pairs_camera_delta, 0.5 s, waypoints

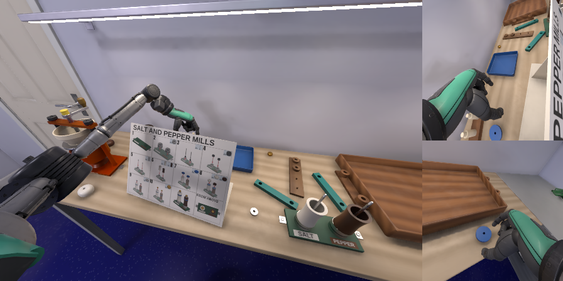R 828 342 292, -16 58 80, 84 -33 42, 41, tips 16 8 124, 15 85 125, 7 44 74, -10 40 66, -22 39 59. L -99 -14 609, 9 88 46, -92 25 -30, 41, tips 15 -8 124, 15 -85 126, 6 -43 74, -10 -40 66, -22 -39 59. Base. Camera 508, -2 -80 -60

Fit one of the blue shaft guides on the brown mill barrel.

R: position x=-1 y=+3 z=+23 rotation rx=-0.6 ry=+0.1 rz=-0.1 grip=+1 thumb thumb_x=+0 thumb_y=+0 thumb_z=+0 index index_x=+0 index_y=+0 index_z=+0 middle middle_x=+0 middle_y=+0 middle_z=-1 ring ring_x=+0 ring_y=+0 ring_z=+0 little little_x=+0 little_y=+0 little_z=+0 | L: position x=+0 y=+0 z=+0 grip=+1 thumb thumb_x=+0 thumb_y=+0 thumb_z=+0 index index_x=+0 index_y=+0 index_z=+0 middle middle_x=+0 middle_y=+0 middle_z=+0 ring ring_x=+0 ring_y=+0 ring_z=+0 little little_x=+0 little_y=+0 little_z=+0 | base forward=+0 left=+0 turn_left=+0.0
